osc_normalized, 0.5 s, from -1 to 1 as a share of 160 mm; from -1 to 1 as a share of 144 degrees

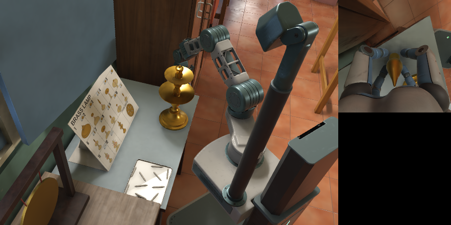R 631 -87 24, 0 0 -100, -83 56 0, 50, tips 0 -35 157, 34 0 157, 0 34 157, -35 0 157. Base. Camera -376 748 1217, 55 -43 -72, -56 -83 7

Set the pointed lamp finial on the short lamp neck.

[0.000, 0.000, 0.000, 0.000, 0.000, 0.000, 0.68, 0.000, 0.077, -0.004, -0.071, 0.000, -0.005, 0.000, -0.071, -0.005, 0.072, 0.000, -0.005, 0.000, 0.000, 0.000]
